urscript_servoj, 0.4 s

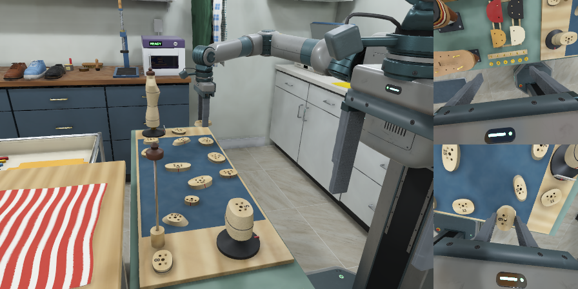R joints 111 81 -116 110 91 -84 25, 480 -532 112, 0 -1 -100, 6 -100 1, 49. L joints 108 64 -84 119 -71 105 -121, 474 351 298, 0 0 -100, 0 -100 0, 128. Torso joints 671. Base. Camera 741 579 509, -25 -88 -40, -96 26 3
servoj([1.9336, 1.4116, -2.0243, 1.9153, 1.5827, -1.4619, 0.4305]) # right
rq_move(157) # right
servoj([1.8920, 1.1129, -1.4658, 2.0830, -1.2465, 1.8391, -2.1187]) # left
rq_move(0) # left
set_torso([0.671])
set_base([0.000, 0.000, 0.0000])

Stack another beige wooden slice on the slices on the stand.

servoj([1.9165, 1.1998, -2.0003, 2.0956, 1.6227, -1.4148, 0.4297]) # right
rq_move(167) # right
servoj([1.8935, 1.1134, -1.4648, 2.0828, -1.2451, 1.8398, -2.1187]) # left
set_base([0.000, 0.000, 0.0003])
